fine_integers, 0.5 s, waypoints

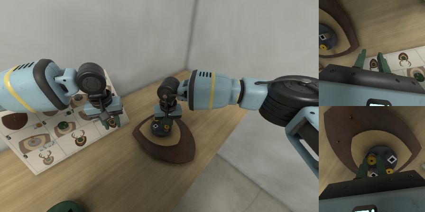R 512 -35 934, 0 0 -100, -9 100 0, 23. L 464 187 1004, 0 0 -100, -24 97 -1, 34. Base. Head 0 42. Camera 174 0 1367, 74 0 -67, 0 -100 0
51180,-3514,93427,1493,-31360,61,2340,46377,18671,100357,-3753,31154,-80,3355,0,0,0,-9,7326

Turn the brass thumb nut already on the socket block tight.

51178,-3408,92928,1492,-31363,54,1406,46347,18665,100299,-3753,31152,-81,3355,-9,2,0,-3,7325
